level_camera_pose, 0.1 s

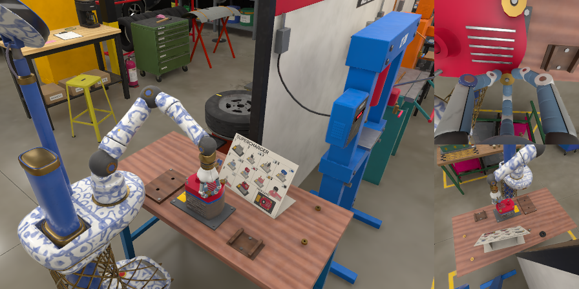R -36 948 1035, 0 100 0, 43 0 -90, 20, tips 0 -18 146, 18 8 146, -14 10 145. Base. Camera 1124, 0 55 83, 100 0 0
R491737509500600500543500410020t500500500i500500500m500500500 B500500500

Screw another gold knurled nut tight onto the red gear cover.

R491737509500600499522500402005t500520489i475489484m520484485
